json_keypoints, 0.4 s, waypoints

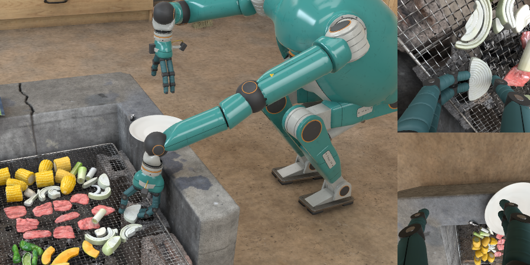R 581 -182 452, 0 0 -100, 0 100 0, 126, tips 0 -75 146, 12 74 147, -12 74 147. L 777 194 205, 17 -1 -99, 83 -54 15, 40, tips 0 61 148, 12 3 138, -12 3 138. Camera 1245 1497 1241, -39 -79 -48, -91 41 6
{"right": {"points": [580.4, -182.3, 572.3, 580.6, -255.2, 452.2, 580.7, -109.1, 452.4], "thumb": [0.0, -74.9, 145.6], "index": [11.5, 73.6, 146.7], "middle": [-11.5, 73.6, 146.7]}, "left": {"points": [756.5, 195.1, 323.4, 801.9, 177.6, 209.6, 752.1, 210.4, 200.7], "thumb": [0.0, 60.5, 147.7], "index": [11.5, 3.1, 137.8], "middle": [-11.5, 3.1, 137.8]}}

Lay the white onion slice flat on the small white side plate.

{"right": {"points": [580.5, -182.5, 572.5, 580.7, -255.3, 452.4, 580.8, -109.2, 452.6]}, "left": {"points": [756.6, 195.2, 325.2, 795.2, 182.1, 210.1, 758.5, 206.3, 203.6], "thumb": [0.0, 55.4, 149.0], "index": [11.5, 7.1, 135.8], "middle": [-11.5, 7.1, 135.7]}}
